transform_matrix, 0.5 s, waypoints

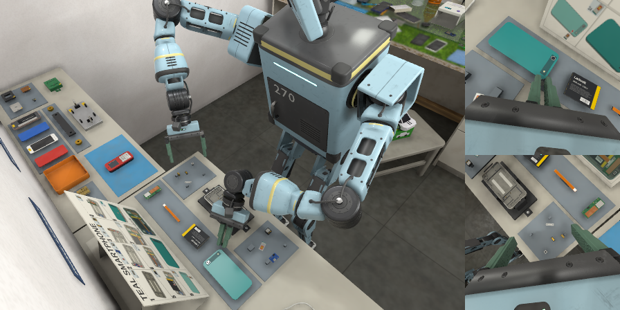R 434 -197 961, 26 43 -86, 87 -50 1, 110. L 545 115 890, 60 25 -76, 39 -92 0, 9. Base. Camera 810 514 1845, -42 -51 -75, -74 67 -4
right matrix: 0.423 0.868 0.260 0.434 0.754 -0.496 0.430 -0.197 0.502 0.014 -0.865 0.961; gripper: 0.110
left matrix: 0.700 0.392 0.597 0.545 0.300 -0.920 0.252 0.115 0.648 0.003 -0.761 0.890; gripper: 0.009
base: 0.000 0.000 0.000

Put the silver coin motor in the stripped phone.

left matrix: 0.874 0.097 0.475 0.536 0.084 -0.995 0.050 0.120 0.478 -0.003 -0.878 0.900; gripper: 0.006
